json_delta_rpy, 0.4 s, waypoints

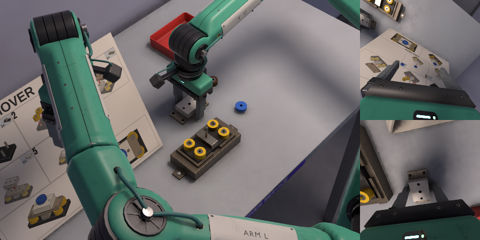R 563 -131 14, 0 0 -100, 94 -34 0, 62. L 661 181 251, 0 0 -100, 0 100 0, 110. Camera 172 745 1073, 28 -59 -76, -91 -42 -1

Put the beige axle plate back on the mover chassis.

{"right": {"position": {"x": -0.1, "y": -0.2, "z": -1.1}, "rotation": {"roll": 0.0, "pitch": -0.1, "yaw": 0.0}, "grip": 0.20}, "left": {"position": {"x": -0.1, "y": 0.1, "z": 0.1}, "rotation": {"roll": 0.0, "pitch": -0.1, "yaw": 0.0}}}
